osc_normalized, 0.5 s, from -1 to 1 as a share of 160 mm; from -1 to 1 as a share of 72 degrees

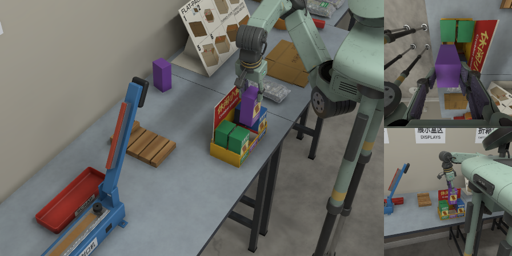R 453 132 1048, 0 -23 -97, 100 -2 1, 45. Base. Camera -65 1349 2098, 38 -63 -68, -85 -53 1

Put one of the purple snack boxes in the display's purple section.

[0.010, -0.014, -0.325, 0.000, 0.000, 0.006, 0.28, 0.000, 0.000, 0.000]
